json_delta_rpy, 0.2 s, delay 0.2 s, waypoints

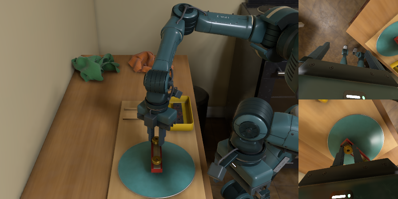R 526 -167 89, 1 0 -100, -50 86 -1, 26. L 514 174 193, 0 0 -100, 0 -100 0, 110. Base. Camera 874 495 752, -36 -74 -57, -90 44 -1

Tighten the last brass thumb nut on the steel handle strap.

{"right": {"position": {"x": -0.4, "y": -0.1, "z": 0.8}, "rotation": {"roll": 0.2, "pitch": -0.2, "yaw": -54.2}, "grip": 0.17}, "left": {"position": {"x": 0.0, "y": 0.1, "z": 0.0}}, "base": {"forward": -0.2, "left": -0.1, "turn_left": 0.0}}
